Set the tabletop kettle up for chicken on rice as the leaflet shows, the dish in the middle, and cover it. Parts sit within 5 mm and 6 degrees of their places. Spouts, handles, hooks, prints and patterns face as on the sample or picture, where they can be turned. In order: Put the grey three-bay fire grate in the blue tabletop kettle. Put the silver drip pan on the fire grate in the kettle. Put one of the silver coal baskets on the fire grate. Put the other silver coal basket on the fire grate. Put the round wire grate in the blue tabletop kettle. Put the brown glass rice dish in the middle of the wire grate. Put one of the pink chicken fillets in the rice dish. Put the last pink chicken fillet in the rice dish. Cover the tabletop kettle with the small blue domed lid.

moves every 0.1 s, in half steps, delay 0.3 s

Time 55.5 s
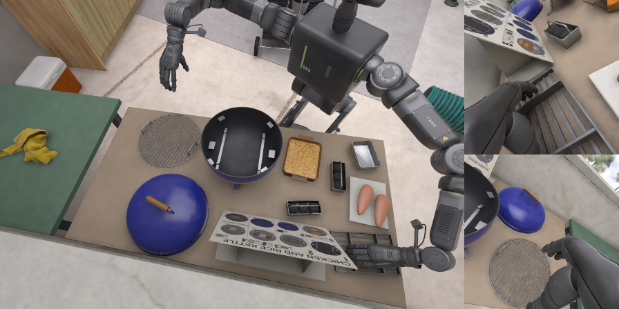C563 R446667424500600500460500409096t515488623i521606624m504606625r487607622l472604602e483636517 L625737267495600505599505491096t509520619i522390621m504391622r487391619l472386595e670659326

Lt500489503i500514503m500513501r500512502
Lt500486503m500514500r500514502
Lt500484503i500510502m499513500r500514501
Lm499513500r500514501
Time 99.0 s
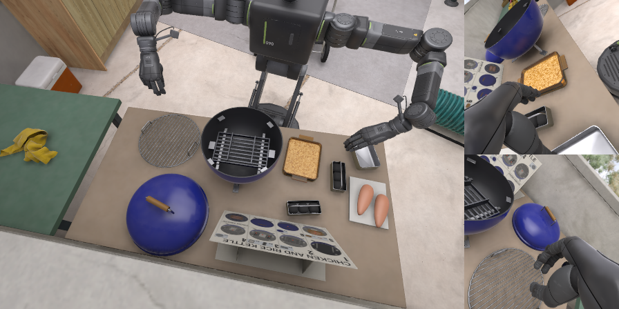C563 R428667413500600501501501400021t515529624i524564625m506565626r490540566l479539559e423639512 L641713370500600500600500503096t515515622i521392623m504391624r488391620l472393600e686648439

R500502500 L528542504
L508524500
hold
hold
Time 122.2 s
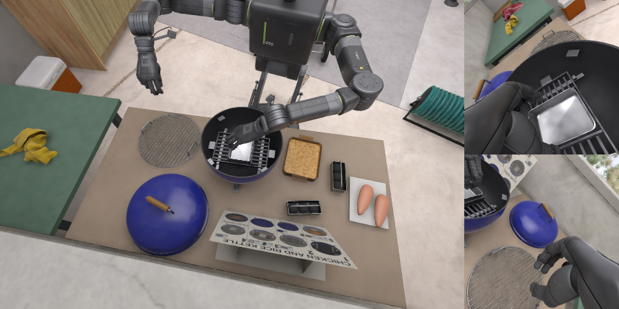C563 R427667413500600501501501400021t515529624i524564625m506565626r490540566l479539559e423638512 L516695362502600501600498500071t515493625i521408625m504406625r487407622l473411609e611644382

L562470442498460500500t500490500i500510500m500512500r500512500l499510500e547472509
L560472444498462500500t500491500i500511500m500512500r500512500l500511500e544478510
L560472442498462500500t500491500i500512500m500512500r500512500l500505500e537480509
L562474442498462500500t500501500i500503500m500502500r500505500l500500499e535482510
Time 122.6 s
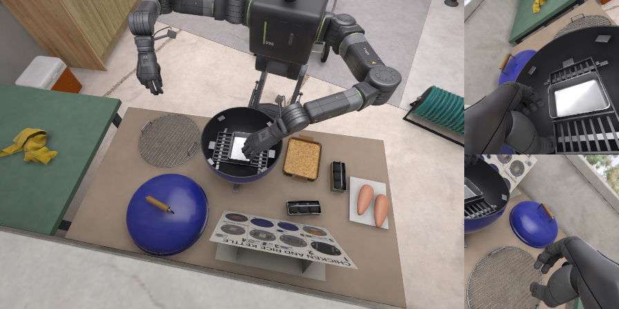C563 R427667413500600501501501400021t515529624i524564625m506565626r490540566l479539559e423638512 L528689350502600501596498527043t515480625i521422626m504422626r487422622l472426610e621639384

L562480442498460500500t501491498i500505499m500503499r500506500l500502500e533484510
L558500444500460500500t500498500i500503500m500503500r500503500e529494509
L554522450500462500500t500496500i500505500m500505500r500503500l500503500e522500507
L552544452498462500500m500505500
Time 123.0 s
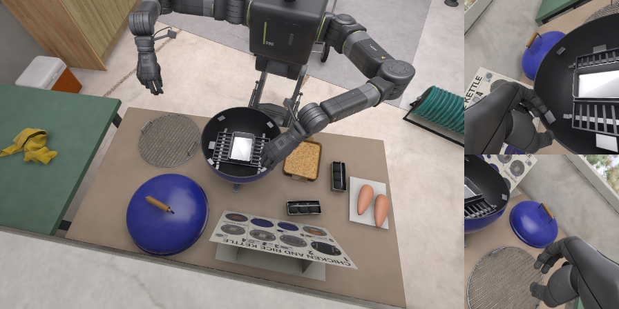C563 R427667413500600501501501400021t515529624i524564625m506565626r490540566l479539559e423639512 L540684338501600501585499553028t515473624i521431625m504429625r487432622l472430609e629635386

L550552453498462499500t501492498i500505499m500502499
L550556453498462499500t500499500i500501500m500502500
L550554453498460500500t500501500
L552556452498460500500t499504501
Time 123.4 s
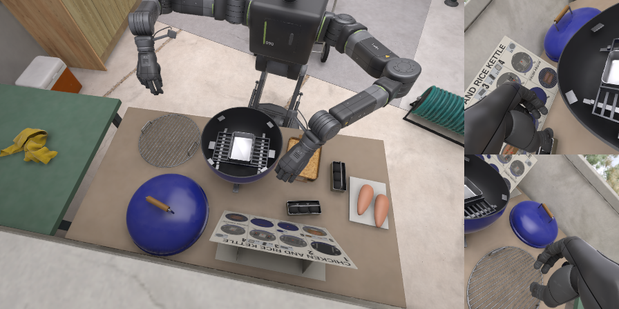C563 R427667413500600501501501400021t515529624i524564625m506565626r490540566l479539559e423638512 L550693328501600501568499573018t516468624i521436625m504434625r487434622l472432609e633637387

L550556453498460500500
L548556453498462499500e491512496
L549556455498462499500
L545550458498464499500
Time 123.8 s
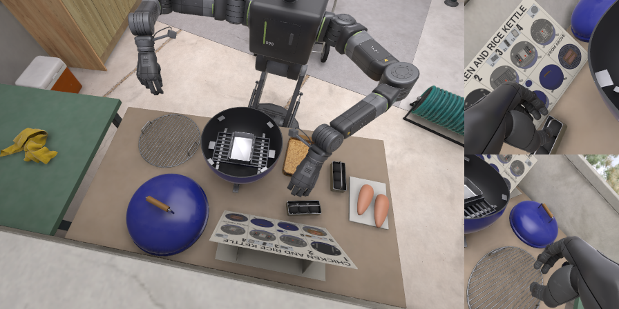C563 R427667413500600501501501400021t515529624i524564625m506565626r490540566l479539559e423638512 L559703320500600500548500588021t515471624i521435625m504435625r487434622l472432609e634641387

L540550463498466499500
L526546473500478500500
L515540486500490500500
L507522496
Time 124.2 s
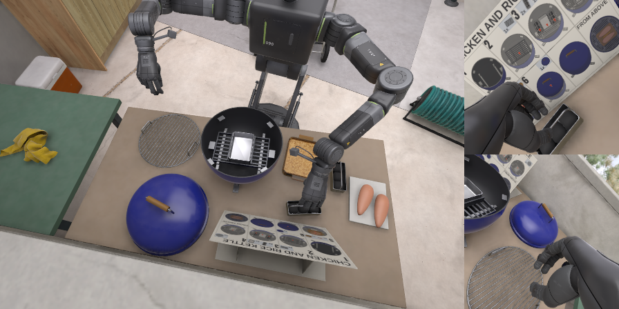C563 R427667413500600501501501400021t515529624i524564625m506565626r490540566l479539559e423638512 L568713311501600499524500597022t515472625i521435625m504435625r487434622l472432609e631644386

L502508501
L500500502
hold
hold
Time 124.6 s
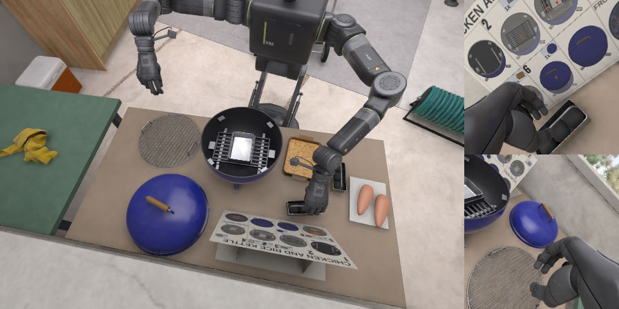C563 R427667413500600501501501400021t515529624i524564625m506565626r490540566l479539559e423638512 L570719309501600500520500598022t515472625i521435625m504435625r487434622l472432609e630647385

L500516500
L500532500
L499540502
L499538502
L500532502
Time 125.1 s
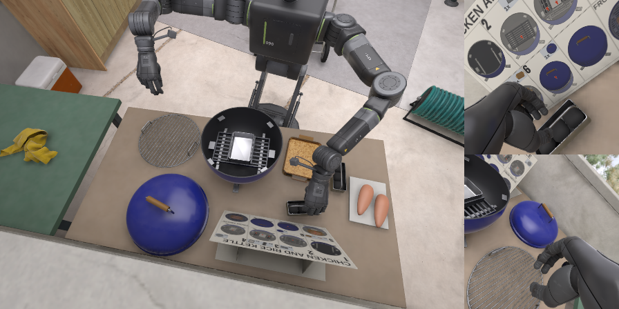C563 R427667413500600501501501400021t515529624i524564625m506565626r490540566l479539559e423638512 L570721309501600500520500598022t515472625i521435625m504435625r487434622l472432609e629649385

L500526500
L500514500
hold
hold
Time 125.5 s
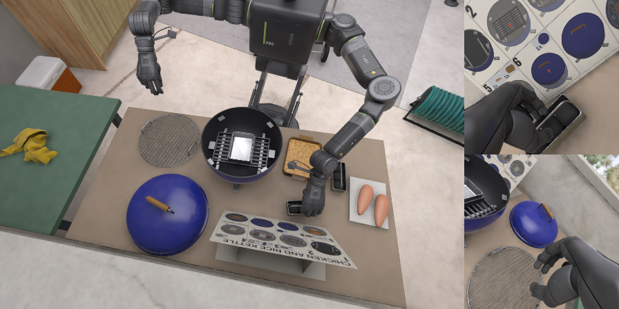C563 R427667413500600501501501400021t515529624i524564625m506565626r490540566l479539559e423638512 L570729309501600500520500598022t515472625i521435625m504435625r487434622l472432609e628653385

hold
Lt500494500i500505500m500505500r500506500l500505500
hold
Li500506500m500505500r500506500l500505500
Lt500495500i500506500m500505500r500506500l500505500
Lt500495500i500506500m500505500r500506500l500505500
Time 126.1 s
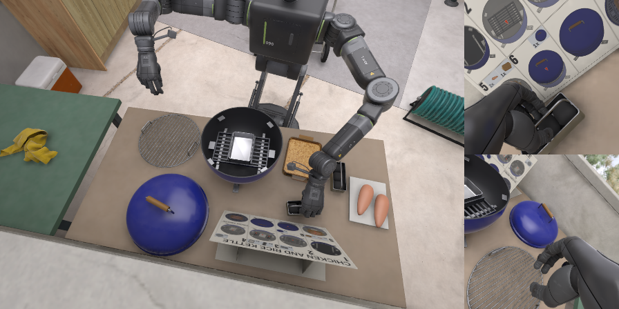C563 R427667413500600501501501400021t515529624i524564625m506565626r490540566l479539559e423638512 L570729309501600500520500598017t515469625i521437626m504437625r487437622l472434609e628653385

Lt500495500i500506500m500505500r500506500l500505500
Lt500495500i500506500m500505500r500506500l500505500
Lt500495500i500502500m500505500l500505500
Lt501493498i500505498m500501499r500505499l501507500
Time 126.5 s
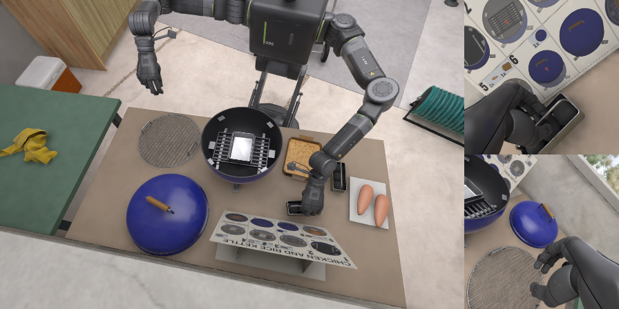C563 R427667413500600501501501400021t515529624i524564625m506565626r490540566l479539559e423638512 L570729309501600500520500598002t515462625i521445626m504444625r487445622l472442609e628653385

Lt502483492i499511494m501503497
Lt504471484i499515492m501505496
Lt504471484i498516491
Lt504474486i497517492m500505498r501505498l500501499
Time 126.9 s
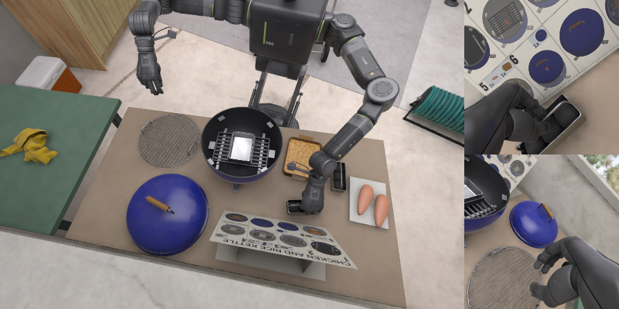C563 R427667413500600501501501400021t515529624i524564625m506565626r490540566l479539559e423638512 L570729309501600500520500598000t515459624i521448626m504448624r487451621l472449609e628653385

Lt503477488i494515493
hold
L500490502i495517492e500490498
L500474502e504480499
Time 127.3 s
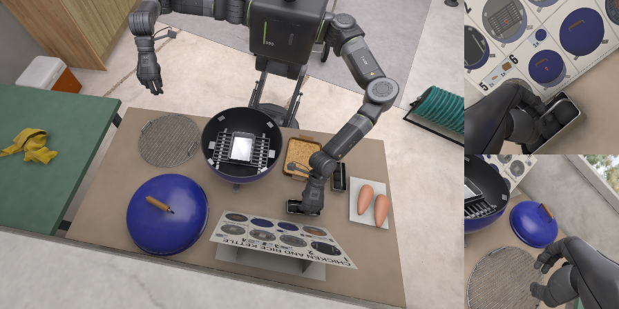C563 R427667413500600501501501400021t515529624i524564625m506565626r490540566l479539559e423638512 L570729309501600500520500598000t515453622i524449625m504450623r487453621l473450609e627653385

L496450509500506500500e513472501
L489428521500516500500t504476487e524466504
L479410532500528500500l501500500e531456509
L475406539500534500500e531456511
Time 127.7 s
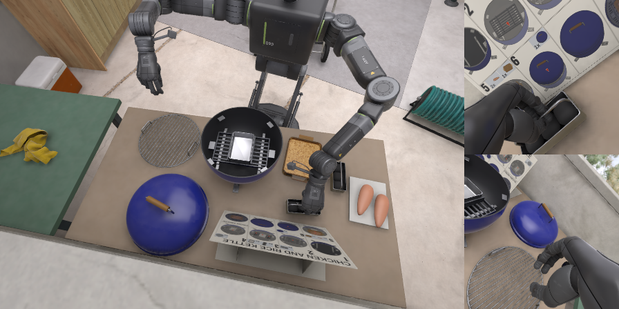C563 R427667413500600501501501400021t515529624i524564625m506565626r490540566l479539559e423638512 L570726309501600500520500598000t515453622i525449625m504450623r488453621l473450608e629650385

L470404544500538500500e530460511
L470404546500540500500e526460512
L470406546502540500500i495517492
L470402546502542501500
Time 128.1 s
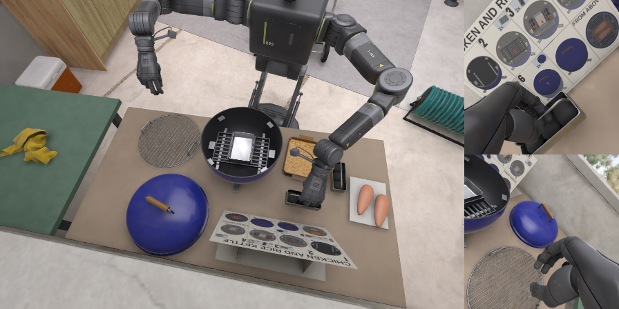C563 R427667413500600501501501400021t515529624i524564625m506565626r490540566l479539559e423638512 L565709316501600499539500592000t515453622i524449625m504450623r488453621l473449609e635641387

L472406546502540501500
L472404544500540500500t505477488i498519491r500501500
L470404546500540500500e499468504
L468408547500540500500l499500500e493470504
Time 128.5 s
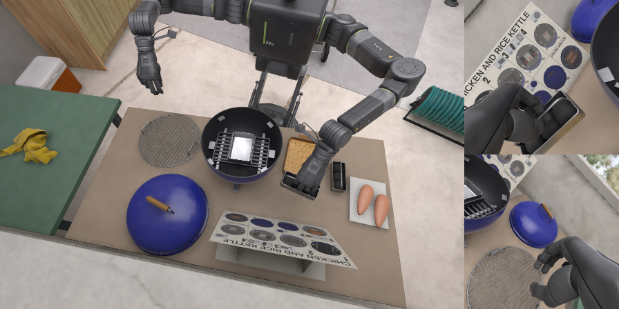C563 R427667413500600501501501400021t515529624i524564625m506565626r490540566l479539559e423638512 L559690325501600499563500577000t514452621i521448626m504450623r488454620l473449609e639635389

L465416552500540500500e488476501
L462430555500540500500e484476500
L459446561502540500500m501505498
L453456569502540500500
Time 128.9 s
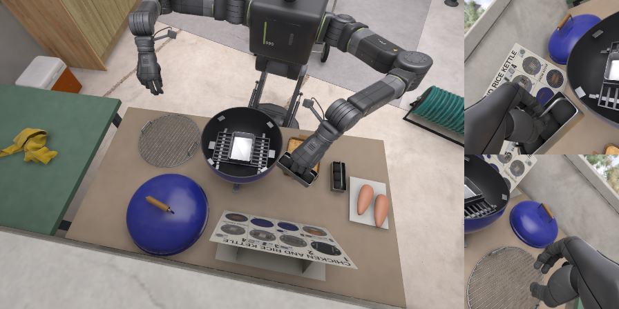C563 R427667413500600501501501400021t515529624i524564625m506565626r490540566l479539559e423638512 L553671334501600498582500557000t514452621i521448626m504450624r487454621l472449609e637630390

L449472576500540500500
L445488579500540502500m500505497
L447504577502540501500
L451520570502540500500e473510490
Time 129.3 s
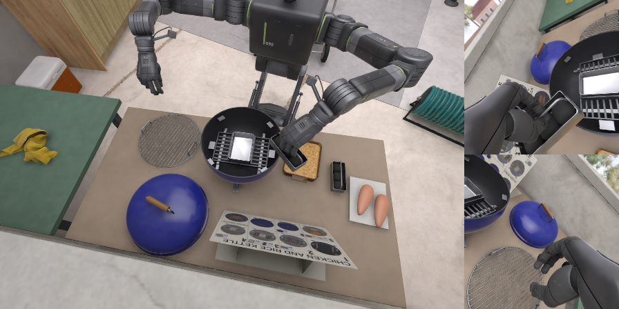C563 R427667413500600501501501400021t515529624i524564625m506565626r490540566l479539559e423639512 L543660347501600499595500532000t514452622i521447626m505450624r487454621l472449609e633627389

L460538557500540500500e475518490
L472552544500538500500e479526489
L482570529500538502500
L492586518500540500500
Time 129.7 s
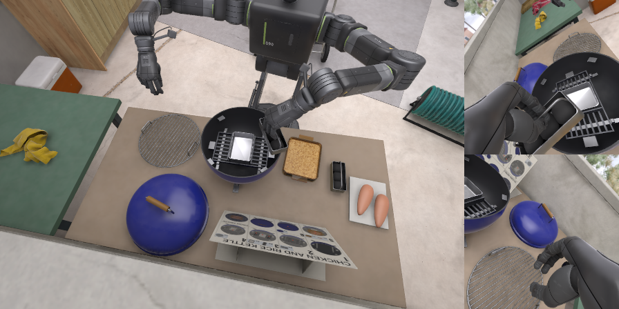C563 R427667413500600501501501400021t515529624i524564625m506565626r490540566l479539559e423638512 L532663363500600499600500500000t514452622i521447626m504450624r487454621l472449609e628629387

L500596508500538500500l499500500
L503596503500536500500e481556490
L504586501500528502500e488546495
L502564500l500501500
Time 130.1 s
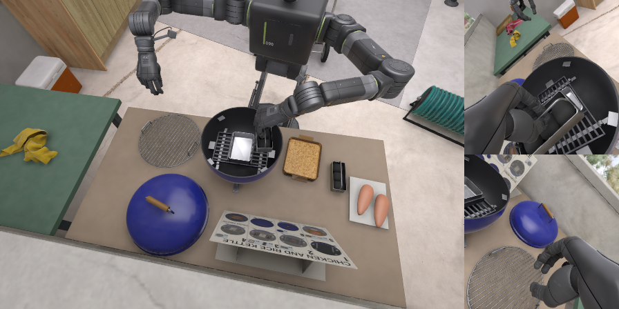C563 R427667413500600501501501400021t515529624i524564625m506565626r490540566l479539559e423638512 L529680367500600499596500474000t514452622i521447626m504450624r487454621l472449609e624639384

L502540501l501501500
L502516501500500500500
hold
Ll500501500
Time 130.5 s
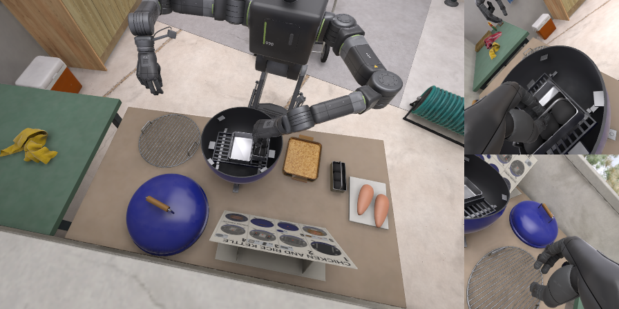C563 R427667413500600501501501400021t515529624i524564625m506565626r490540566l479539559e423638512 L529694367499600499592501462000t514452622i521447626m504450624r487454621l471449609e623646384

Lr501500500
L500500500
L502510500500496500500l500501500
L501520498500492500500
L503522497498492500500r499500500l501502500
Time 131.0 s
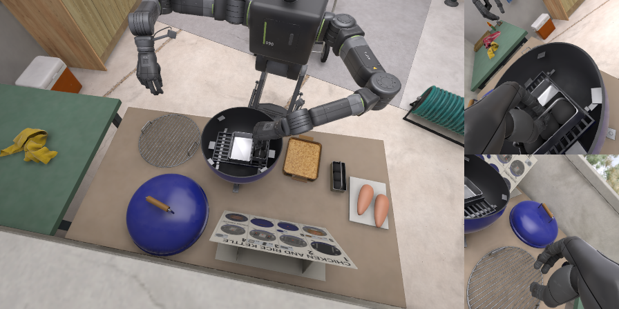C563 R427667413500600501501501400021t515529624i524564625m506565626r490540566l479539559e423638512 L530694367499600499592501462000t514452622i521447626m504450624r488453621l471449609e623647384

L502516500
L502512501
L502512501
L502514501
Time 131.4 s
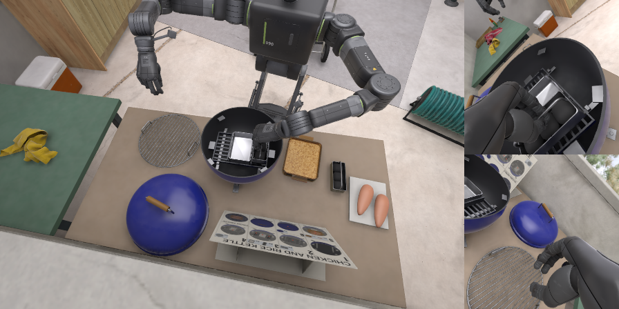C563 R427667413500600501501501400021t515529624i524564625m506565626r490540566l479539559e423638512 L530698366499600499594500466000t514452622i521447626m504450624r488453621l471450610e624648384

L500518502
L500520502
L500520502r501504498
L502520501
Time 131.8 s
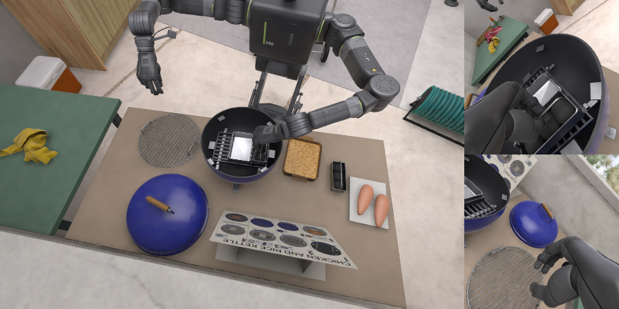C563 R427667413500600501501501400021t515529624i524564625m506565626r490540566l479539559e423638512 L530701366499600499594500466000t514452622i521447626m504450624r487453621l472451610e624650384

L502520501r501503499
L502512501r500501500
hold
hold
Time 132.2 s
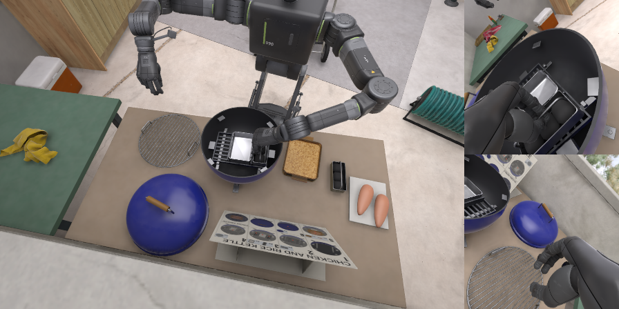C563 R427667413500600501501501400021t515529624i524564625m506565626r490540566l479539559e423638512 L530705366499600499594501466000t514452622i521448626m504450624r488455621l472451610e624652384

L502498501e498490499
L502486501
L502472501
L502462501
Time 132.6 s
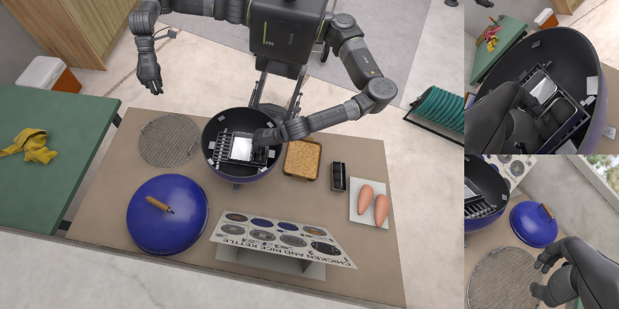C563 R427667413500600501501501400021t515529624i524564625m506565626r490540566l479539559e423638512 L530705366499600499594500466000t514452622i521448626m504450624r487454621l472451610e624652384

L502464501r501501499
L500472500
L500484500
hold
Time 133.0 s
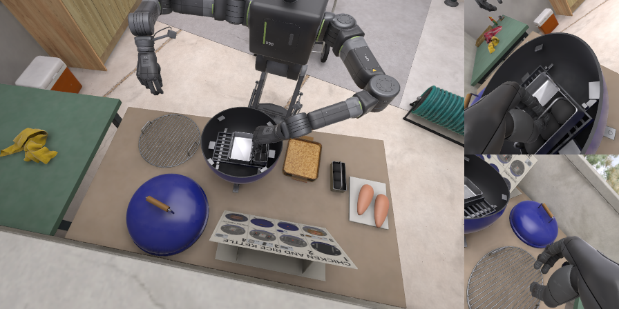C563 R427667413500600501501501400021t515529624i524564625m506565626r490540566l479539559e423638512 L530699367499600498594500466000t514452622i521448626m504450624r488454621l472451610e624649384

L502498501
L502498501
hold
L502500501500502500500
L502504500498506500500
L500508500r499500500
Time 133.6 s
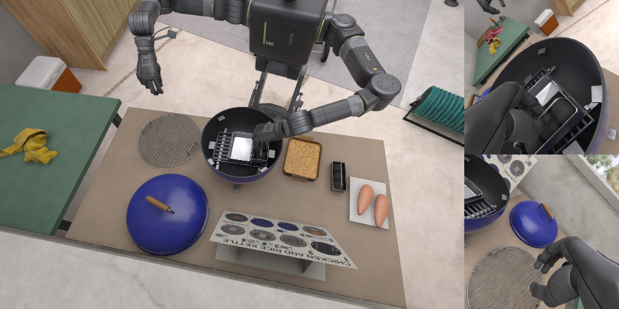C563 R427667413500600501501501400021t515529624i524564625m506565626r490540566l479539559e423638512 L530697367499600499594500466000t514452622i521448626m504450624r488454621l472451610e624648384

L500510500
L500512502
L502516501
L502520501498502500500
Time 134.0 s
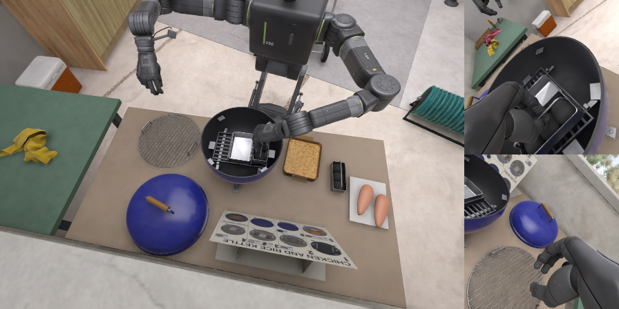C563 R427667413500600501501501400021t515529624i524564625m506565626r490540566l479539559e423638512 L530699366499600498593500463000t514452622i521448626m504450624r487454621l472451610e623649384

L502522501r501500500l500501499
L501524504
L501524504e500504500
L500518502r501503498l497499500
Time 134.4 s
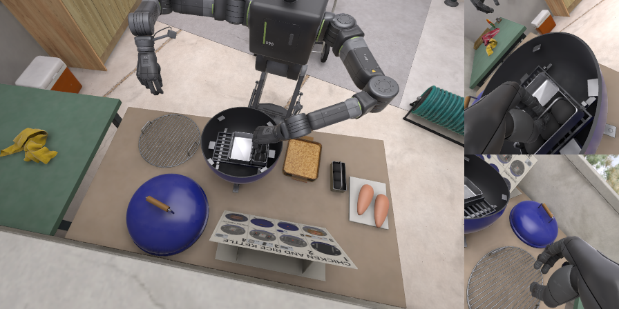C563 R427667413500600501501501400021t515529624i524564625m506565626r490540566l479539559e423638512 L530703366499600497593500462000t514452622i521448626m504450624r487454621l472451609e623651384

hold
L502502501r500501499l499500500
Lr500499500l501501500
hold
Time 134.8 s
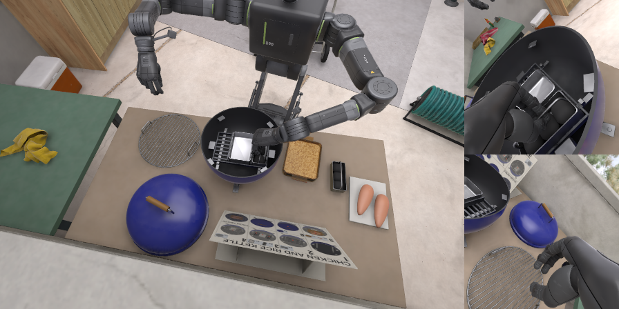C563 R427667413500600501501501400021t515529624i524564625m506565626r490540566l479539559e423638512 L530706367499600497593500462000t514452622i521448626m504450624r488455620l469450609e623652384

Lt504482491i499515494m500504498l500501500
Lt501494497i500505498m500501499r500501500l500500499
Lt500501500i500500499m500499500r500501500l500499500
L500500502t500501500i499499500m500499500r500499500l499498500
L499498502500502500500t500502500i499499500m500498500r500498500l500497500
L499494502t500503500i499498500m500497500r500497500l500497500
L500490502t500507501i500493500m500494500r500493500l500493500
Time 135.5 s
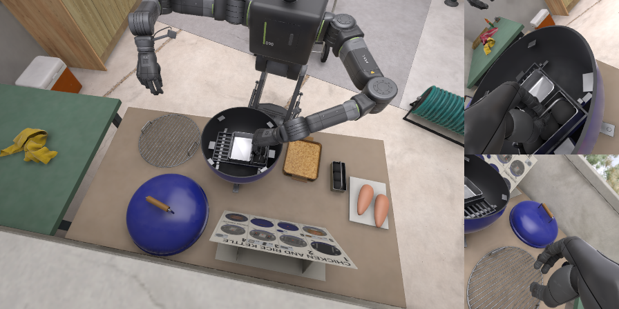C563 R427667413500600501501501400021t515529624i524564625m506565626r490540566l479539559e423638512 L530706367499600497593500463000t514453622i521445626m504449624r488454621l469449609e623652384

L502482501t500513502i500492499m500489501r500485501l501486500
L502476501t500513502i501492499m500490501r499486501l502488500
L502466500t501510502r500489500l502492500
L500458500i500498500m500497501r500495500l502497500
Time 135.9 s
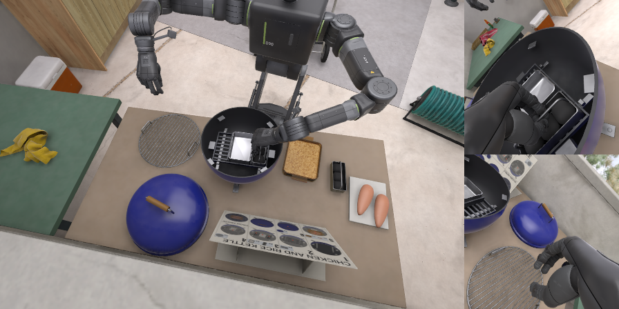C563 R427667413500600501501501400021t515529624i524564625m506565626r490540566l479539559e423638512 L530704367499600497592500462004t514460623i520439626m504442624r488446621l470441609e623651384

L500454500
L500458502t500501500
L502474501t500501500
hold
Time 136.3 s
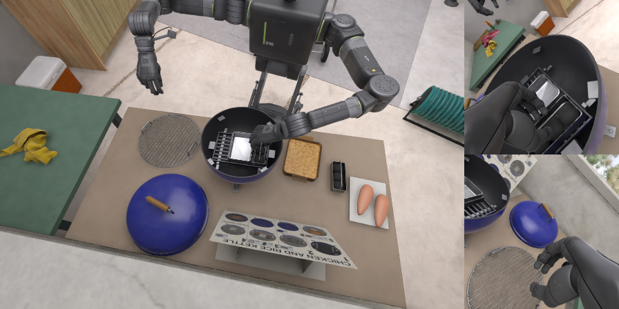C563 R427667413500600501501501400021t515529624i524564625m506565626r490540566l479539559e423638512 L529698367499600497592500462020t515470624i521435625m504436625r488435621l472433609e623648384

hold
hold
hold
L516490496t500501500m500499500r500499500
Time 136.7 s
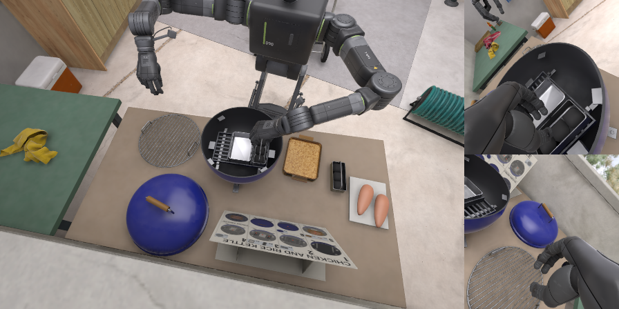C563 R427667413500600501501501400021t515529624i524564625m506565626r490540566l479539559e423638512 L530693367499600497592500462021t515471624i521435625m504435625r488435621l472433609e623647384

L535478491e526484506
L558460486
L576450483
L590448480502500500500
L597454476
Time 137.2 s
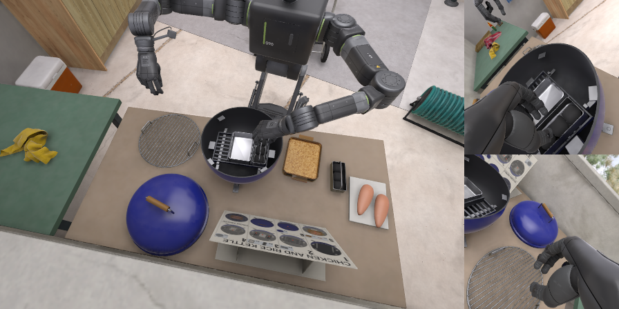C563 R427667413500600501501501400021t515529624i524564625m506565626r490540566l479539559e423638512 L536689365499600497592500462022t515472624i521435625m504434625r488434621l472433609e628644385

L605464474e564488526
L607478474e562492528
L607494474e559500529
L607508474e557508531
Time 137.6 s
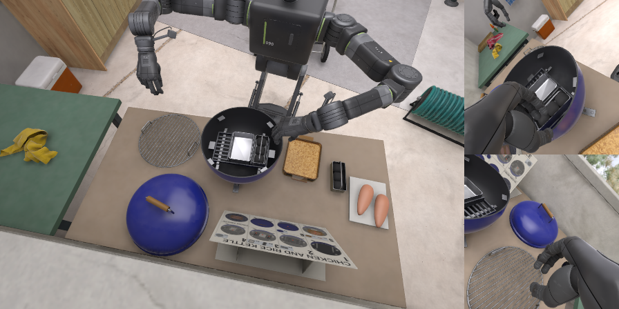C563 R427667413500600501501501400021t515529624i524564625m506565626r490540566l479539559e423638512 L557679360499600498592500462022t515472624i521435625m504434625r488434621l472433609e641642389

L605528474e550516529
L599544476e546520530
L593560477e537522524
L585570479e532522523
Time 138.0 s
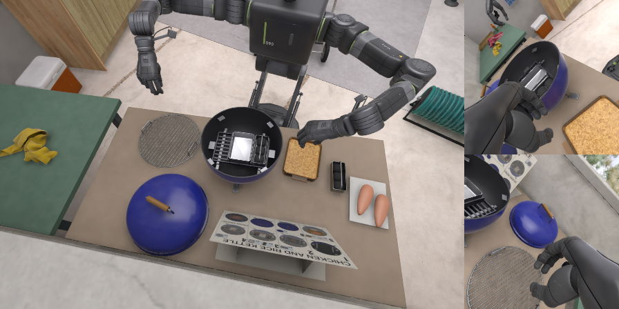C563 R427667413500600501501501400021t515529624i524564625m506565626r490540566l479539559e423638512 L576681355499600498592500462022t515472624i521435625m504434625r488434621l472433609e653643396

L582576480502500500500
L580576480
L582574480
L582574480500500498500
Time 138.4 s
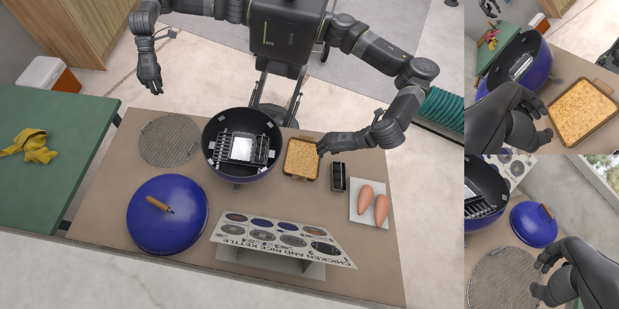C563 R427667413500600501501501400021t515529624i524564625m506565626r490540566l479539559e423638512 L594694351499600498592500462022t515472624i521435625m504434625r488434621l472433609e660648401

L576574481
L566570484
L545558491
L524544496e498508499
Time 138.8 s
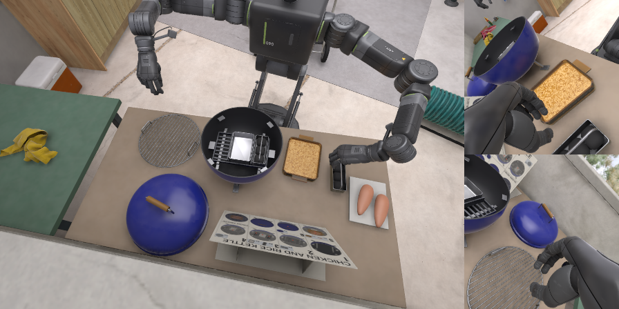C563 R427667413500600501501501400021t515529624i524564625m506565626r490540566l479539559e423638512 L610709347499600499592500462022t515472624i521435625m504434625r488434621l472433609e663653403

L506526499e495500495
hold
hold
L500500502
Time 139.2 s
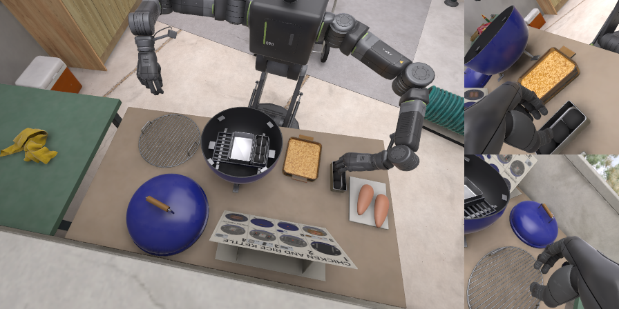C563 R427667413500600501501501400021t515529624i524564625m506565626r490540566l479539559e423638512 L616719345499600499592500462022t515472624i521435625m504434625r488434621l472433609e662655403

hold
L500508502
L500524500
L500536500
L500540500
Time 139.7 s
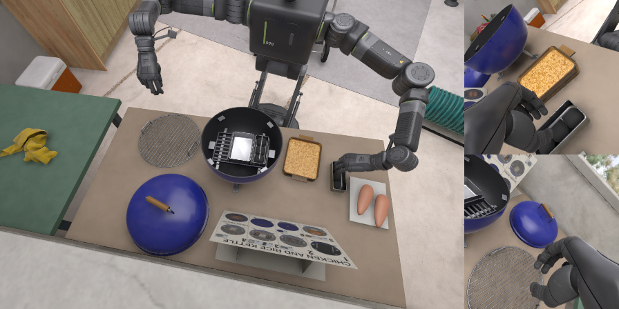C563 R427667413500600501501501400021t515529624i524564625m506565626r490540566l479539559e423638512 L616720345500600499592500462022t515472624i521435625m504434625r488434621l472433609e662655403

L500536502
L500530502
L500520500
hold
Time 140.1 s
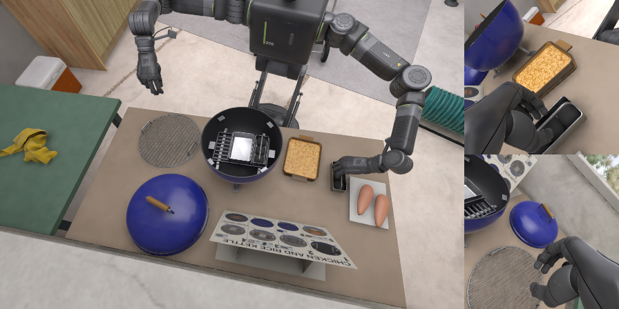C563 R427667413500600501501501400021t515529624i524564625m506565626r490540566l479539559e423638512 L616727345500600499592500462022t515472624i521435625m504434625r488434621l472433609e661658402

hold
L500500502
hold
Lt500497500i500502500m500503500r500502500l500503500
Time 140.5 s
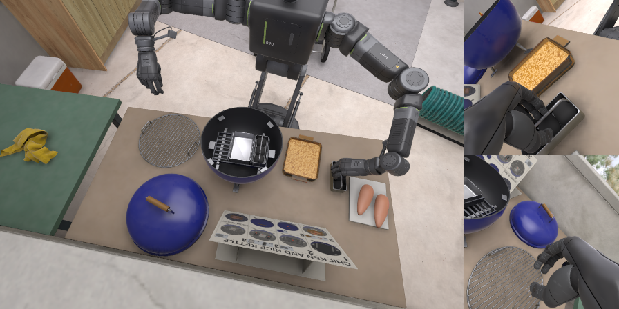C563 R427667413500600501501501400021t515529624i524564625m506565626r490540566l479539559e423638512 L616729345500600499592500462022t515472624i521435625m504434625r488434621l472433609e660659402

Lt500494500i500504500m500505500r500504500l500505500
Lm500505500l500505500
Lt500495500i500504500m500505500r500504500l500505500
Lt500495500i500504500m500505500r500504500l500505500
Lt500495500i500504500m500505500r500504500l500505500
Lt500495500i500505500m500505500r500504500l500505500
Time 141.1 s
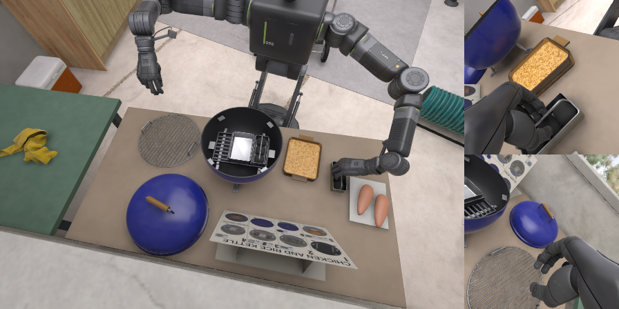C563 R427667413500600501501501400021t515529624i524564625m506565626r490540566l479539559e423638512 L616729345500600499592500462012t515466625i521439625m504440625r488438621l472438609e660659402

Lt500495500i500505500m500505500r500504500l500505500
Lt500495500i500505500m500505500r500504500l500504500
Lt500497500i500503500m500501500r500505500l500503500
Lt501492497i500504498m500501499r500507500l500503500
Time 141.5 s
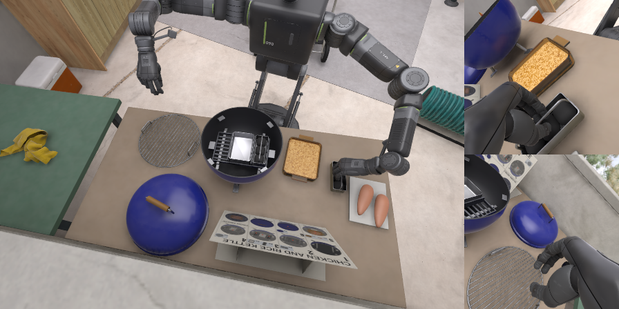C563 R427667413500600501501501400021t515529624i524564625m506565626r490540566l479539559e423638512 L616729345500600499592500462000t515460625i521444626m504446626r488443621l472445609e660659402

Lt502481491i499509495m501504497
Lt504471485i499515493m501507496
Lt504472485i499516493r501504498
Lm500506497r501505498
